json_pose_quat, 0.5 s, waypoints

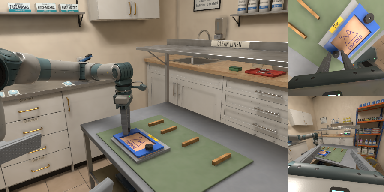R 419 -284 310, 58 81 -7, 79 -58 -21, 128. L 485 350 53, 0 0 -100, -20 -98 0, 41. Base. Camera 514 -543 479, 6 95 -30, 100 -7 -4
{"right": {"position": [0.419, -0.284, 0.310], "rotation": [0.375, -0.683, -0.263, -0.569], "gripper": 0.128}, "left": {"position": [0.485, 0.350, 0.053], "rotation": [0.000, 0.995, -0.101, 0.001], "gripper": 0.041}, "base": [0.000, 0.000, 0.000]}

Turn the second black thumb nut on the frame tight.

{"right": {"position": [0.419, -0.285, 0.310]}, "left": {"rotation": [0.000, 0.853, 0.521, 0.000]}}
